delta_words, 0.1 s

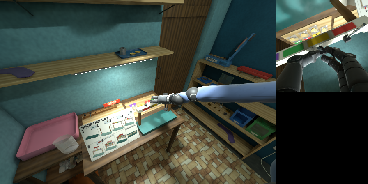R 144 610 669, -44 62 65, -89 -38 -24, 5, tips 0 -15 176, 15 17 178, -15 8 175. Base. Head -11 37. Camera 909, 0 61 79, 100 0 0

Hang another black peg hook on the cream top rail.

R down 7 near 1 tipaway 0 close 5t500507497i500489496m500500500 B500500500
